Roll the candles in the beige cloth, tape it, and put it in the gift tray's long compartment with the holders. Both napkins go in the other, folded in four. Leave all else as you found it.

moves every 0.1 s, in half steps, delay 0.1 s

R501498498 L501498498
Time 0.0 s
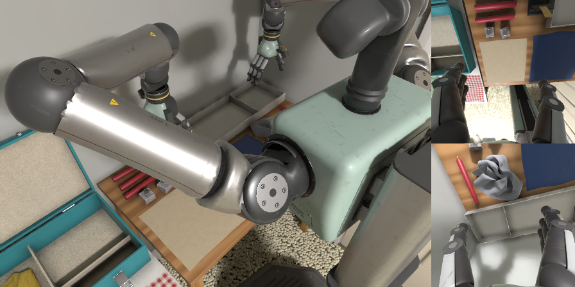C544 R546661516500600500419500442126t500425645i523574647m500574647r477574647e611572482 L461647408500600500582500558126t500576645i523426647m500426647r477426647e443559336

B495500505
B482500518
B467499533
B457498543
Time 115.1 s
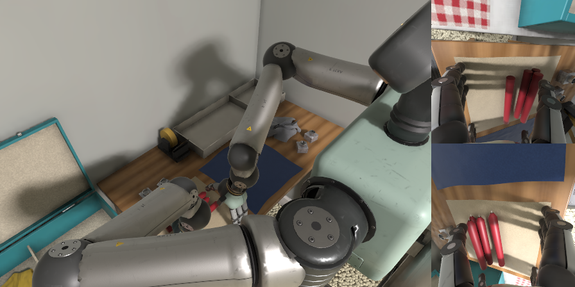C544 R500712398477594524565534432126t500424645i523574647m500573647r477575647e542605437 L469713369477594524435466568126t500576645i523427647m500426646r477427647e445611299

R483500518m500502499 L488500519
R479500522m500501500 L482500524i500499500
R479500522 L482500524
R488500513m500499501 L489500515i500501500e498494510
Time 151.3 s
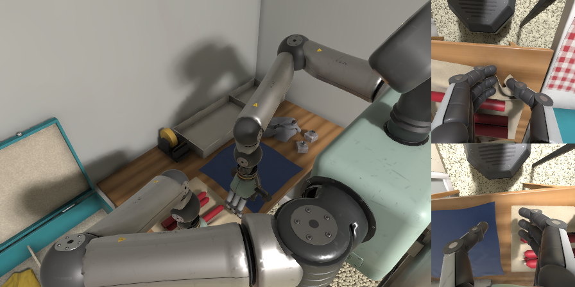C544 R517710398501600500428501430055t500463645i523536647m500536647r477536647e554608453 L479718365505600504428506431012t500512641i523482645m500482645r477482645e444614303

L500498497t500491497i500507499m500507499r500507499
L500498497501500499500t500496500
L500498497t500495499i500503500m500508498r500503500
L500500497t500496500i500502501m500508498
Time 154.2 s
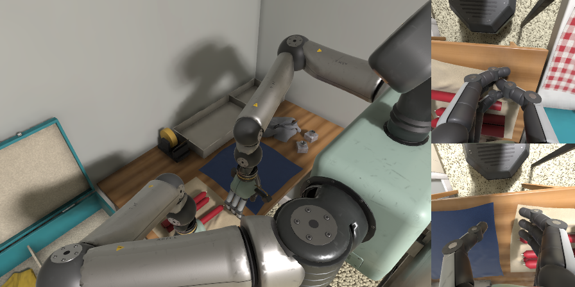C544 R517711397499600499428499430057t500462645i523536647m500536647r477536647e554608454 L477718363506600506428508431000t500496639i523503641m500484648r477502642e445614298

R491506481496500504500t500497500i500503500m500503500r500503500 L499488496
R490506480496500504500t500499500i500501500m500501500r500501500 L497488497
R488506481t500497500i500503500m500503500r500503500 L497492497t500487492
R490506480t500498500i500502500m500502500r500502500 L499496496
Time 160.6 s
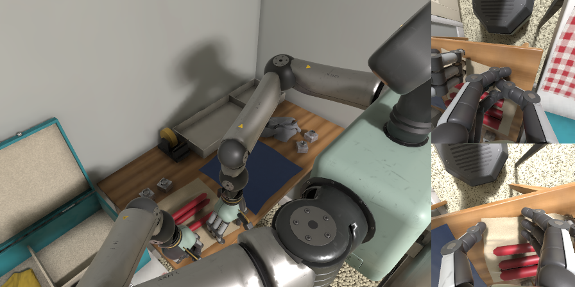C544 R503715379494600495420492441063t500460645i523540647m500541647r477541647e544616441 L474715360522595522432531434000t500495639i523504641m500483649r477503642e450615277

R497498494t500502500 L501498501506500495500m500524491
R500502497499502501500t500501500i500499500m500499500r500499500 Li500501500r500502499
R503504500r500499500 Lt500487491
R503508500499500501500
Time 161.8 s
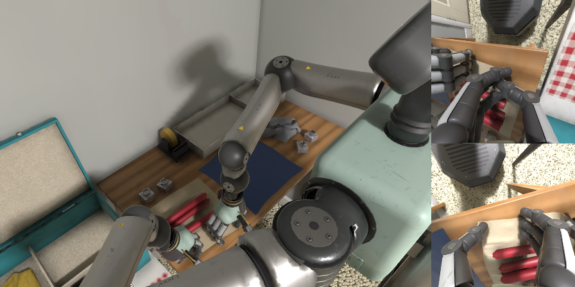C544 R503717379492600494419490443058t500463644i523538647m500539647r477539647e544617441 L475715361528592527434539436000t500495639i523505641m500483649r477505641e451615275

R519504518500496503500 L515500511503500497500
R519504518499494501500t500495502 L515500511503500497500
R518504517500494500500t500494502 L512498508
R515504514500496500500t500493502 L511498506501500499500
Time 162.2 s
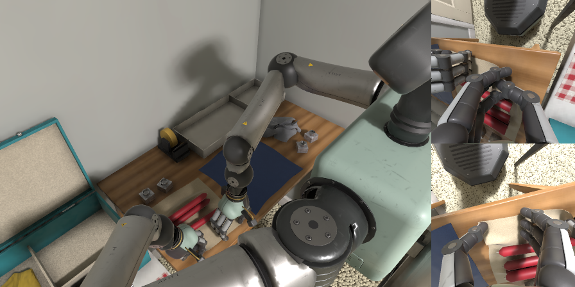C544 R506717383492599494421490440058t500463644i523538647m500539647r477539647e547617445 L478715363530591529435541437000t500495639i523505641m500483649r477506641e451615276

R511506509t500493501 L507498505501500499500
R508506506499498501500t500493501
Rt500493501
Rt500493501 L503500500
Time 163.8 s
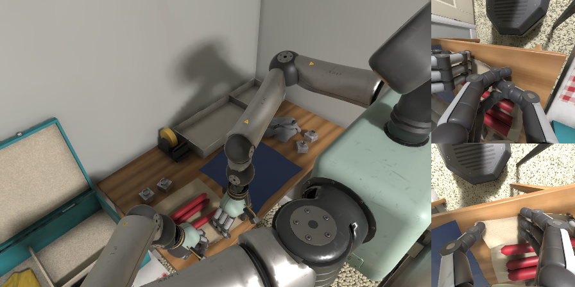C544 R507717384493600494422491438064t500457645i523538647m500539647r477539647e548616446 L479715364531591529435542437000t500495639i523505641m500483649r477506641e451616276

R492506491t500499500
R488504487t500502500
R487504485t500504500
R488504487499500501500t500506500
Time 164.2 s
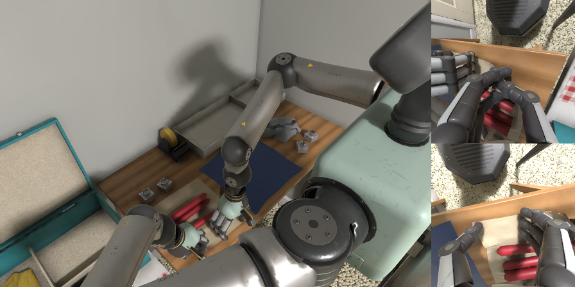C544 R505717382493600494422491438067t500454645i523538647m500539647r477539647e546617444 L479715364531591529435542437000t500495639i523505641m500483649r477506641e451616276

R492504491t500507500
R496502493t500507500
R499502496t500507500
Rt500506500
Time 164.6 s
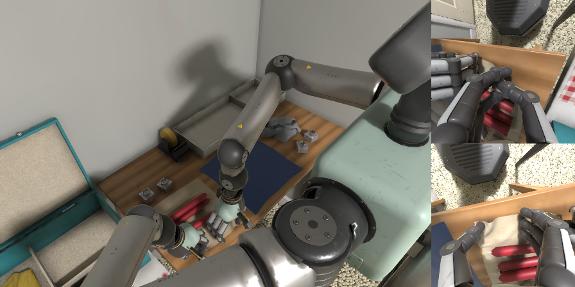C544 R503717381493600495422491439063t500458645i523538647m500539647r477539647e544617441 L479715364531591529435542437000t500495639i523505641m500483649r477506641e451616276

Rt500505500
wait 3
Ri500498500m500498500r500498500
Rt500503500i500499500r500499500
R503502500t500506499i500497499m500497499r500497499
R504504502499502501500t500503500i500497500m500497500r500497500
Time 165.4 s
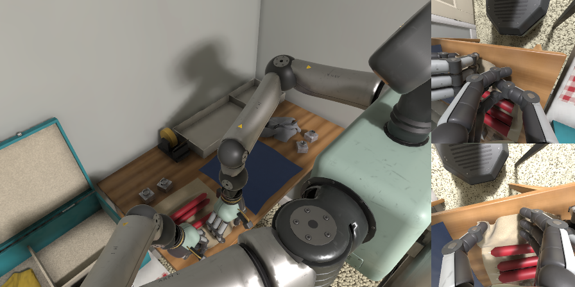C544 R503717381493600494422491439057t500463645i523537647m500537647r477538647e544617442 L479715364531591529435542437000t500495639i523505641m500483649r477506641e451616276

R507502502t500503500i500495500m500495500r500495500
R507502502i500499500m500499500r500499500
Rt500505500i500498500m500497500r500498500
R504502502t500507499i500497499m500496499r500497499
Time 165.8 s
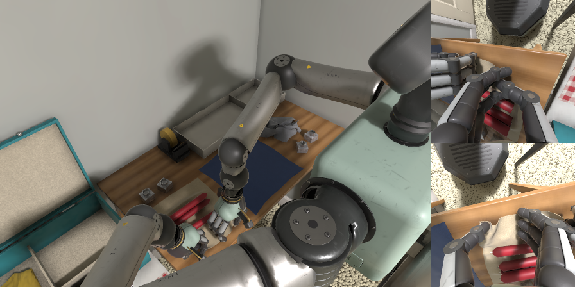C544 R503717381493600494421491439049t500467644i523534646m500534647r477534647e545617442 L479715364531591529435542437000t500495639i523505641m500483649r477506641e451616276

R505502503t500510498i500495499m500495499r500495499
R505502503t500507500i500496500
R505500503500502500500t500507499i500495500m500495500r500495500
R505500503t500498502i500499501m500499501r500499501
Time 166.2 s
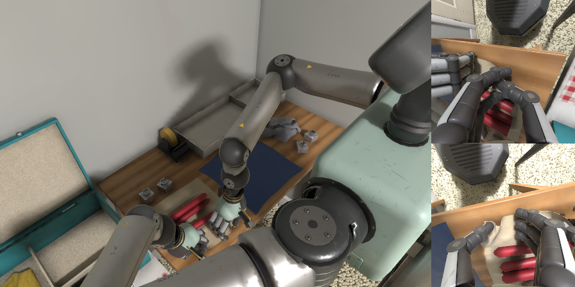C544 R504717382493600494421491439037t500475643i523530646m500529646r477530646e546617443 L479715364531591529435542437000t500495639i523505641m500483649r477506641e451616276

R504500502t500499502i500497501m500496501r500497501
R505500503t500500502i500496501m500496501r500496501
R507500505501498499500t500501501m500495500
Rt500502501i500495500m500494500r500495500
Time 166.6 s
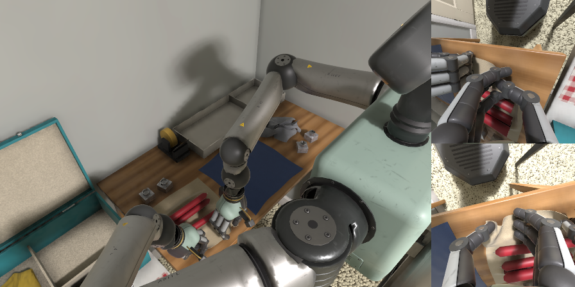C544 R504717382493600494421491440030t500477644i523526647m500525647r477526647e546617443 L479715364531591529435542437000t500495639i523505641m500483649r477506641e451616276

R505500503501500499500t500502501i500494500m500494500r500495500
R505500503501500499500t500503501i500494500m500494500r500495500
R505500503501500499500i500494500r500495500
R505500503t500503501i500495500m500496500r500495500
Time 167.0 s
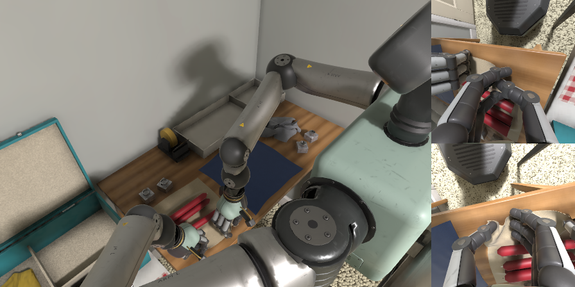C544 R505717383495600496421493439021t500481644i523520647m500519647r477521647e545617443 L479715364531591529435542437000t500495639i523505641m500483649r477506641e451616276

Rt500501500i500499500m500499500r500499500
R504500502501500499500t500504499i500497499m500497499r500498499
R504500502t500501500i500498500m500498500r500498500
R504500502t500503501i500495500m500495500r500495500
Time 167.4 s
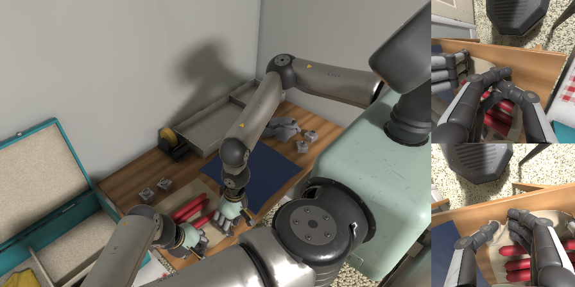C544 R506717383496600497421495439015t500484644i523516647m500516646r477518646e545617443 L479715364531591529435542437000t500495639i523505641m500483649r477506641e451616276

Rt500502501
R504500502t500503501i500495500m500496500r500495500
R504500502500500500500t500502499i500498499m500498499r500499499
R504500502501500499500t500506498i500496499m500496499r500497499
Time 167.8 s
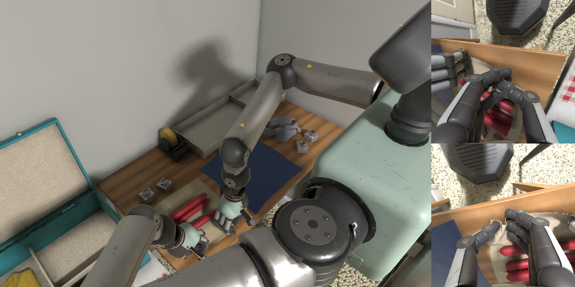C544 R506717384496600497421495439008t500486645i523512647m500512647r477513647e545617443 L479715364531591529435542437000t500495639i523505641m500483649r477506641e451616276

Rt500510496i500495498m500494498r500495498
Rt500510496i500495498
Rr500496499
Rm500495499
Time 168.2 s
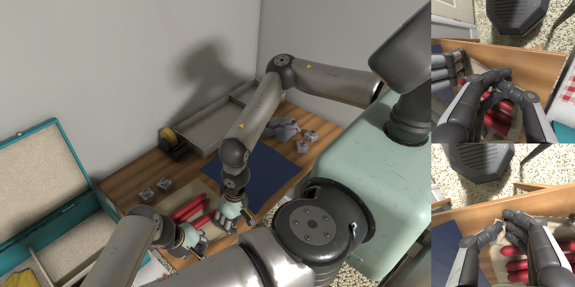C544 R506717384497600497421496439000t500493643i523507645m500510646r477509645e545617443 L479715364531591529435542437000t500494639i523505641m500483649r477506641e451616276

Ri500498500r500498500
Rm500494498
Rt500505498
Rr500499500
Ri500499500
Rm500493497
Rt500505498r500499500
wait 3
R501496501500498500500e499492499
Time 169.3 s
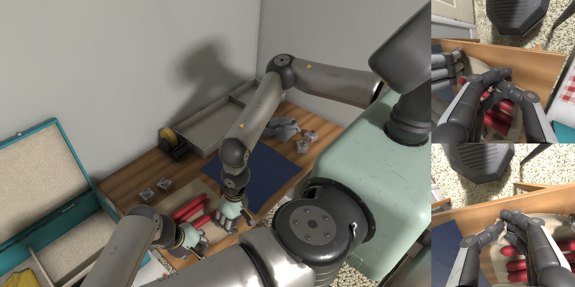C544 R506717384497600497421496439000t500494642i523504645m500511647r477505645e545617443 L479715364531591529435542437000t500495639i523505641m500483649r477506641e451616276

R500494503500496500500e499490499 L503496500
R500488506499492501500e500488503 L500494500499500501500
R500484506499490501500 L500492500
R498480510499490501500 L500488500499500501500
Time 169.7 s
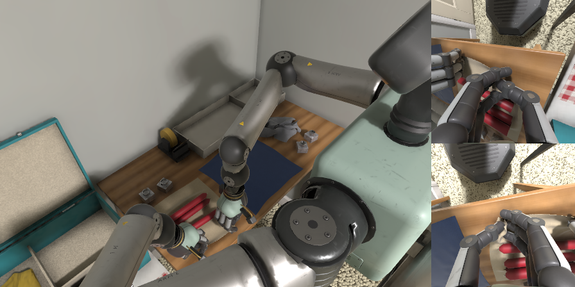C544 R506716385496600497423495436000t500494642i523504645m500511647r477505645e545615443 L479715364530591529435542437000t500494639i523505641m500483649r477506641e451615276

R497480508499492501500 L501486499497500503500
R495480510499492501500 L501488499
R495480510499494501500 L500488500497500503500
R494480511497496503500 L497486503497500503500
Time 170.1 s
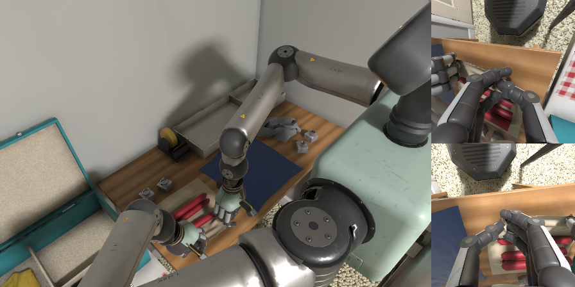C544 R504712387496600495428494431000t500494642i523504645m500511647r477505645e547612445 L478712364529592527434540436000t500494639i523505641m500483649r477506641e451615276

R494482511494498503500 L497484505496502501500
R492482512491500502500 L494482511494502500500
R491480514490500501500 L489478515492502500500
R489480515490500501500 L488478516492502500500
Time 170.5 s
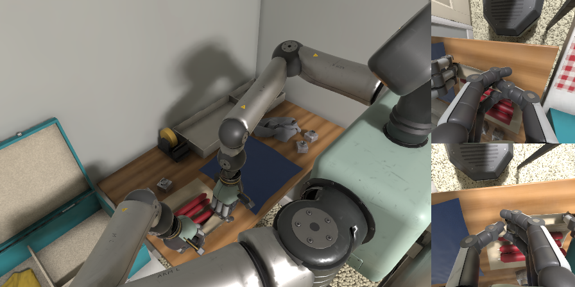C544 R502708389494599491429489431000t500494642i523504645m500511647r477505645e550610448 L477709366529593524433537435000t500494639i523505641m500483649r477506641e450614279

R489480515489498499500 L488480516492504500500
R488482516489498499500 L486482515492504497500
R486484518490500498500 L483482518492502497500
R485484519490500498500 L485482519492502497500
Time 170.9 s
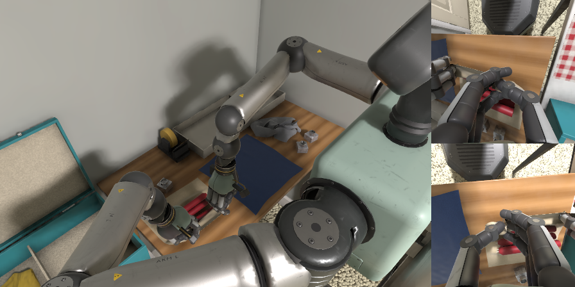C544 R499704393495598482429484431000t500494642i523504645m500511647r477505645e553609453 L473705369531593517433534435000t500494639i523505641m500483649r477506641e447611286

R483484520490498498500 L483482520492504497500e489480545
R480484523492498497500 L479482524492504497500
R479486524492498497500 L479484524492502497500
R482488522492498497500 L482488522495502497500
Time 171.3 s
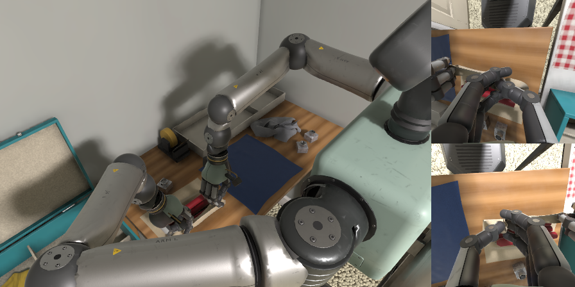C544 R494701397498597476430481432000t500494642i523504645m500511647r477505645e555608454 L469702374534593511432532434000t500494639i523505641m500483649r477506641e445607295

R483486520493500498500 L483486520495502497500
R489490515496500498500 L489490515496502498500
R494494511 L495494510497502500500
L498496504
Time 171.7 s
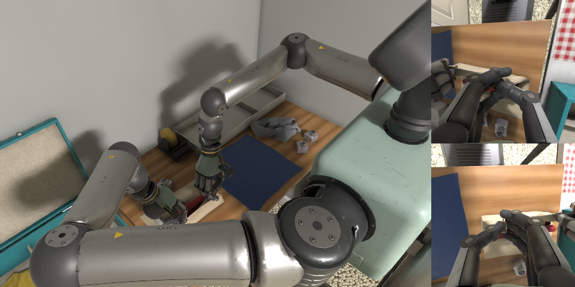C544 R491699401500596471430479432000t500494642i523504645m500511647r477505645e555607454 L465700378536593507432531434000t500494639i523505641m500483649r477506641e445606302

R503498500500500500500
hold
R503498500
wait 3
R498498504497500500500 L498498504499500499500
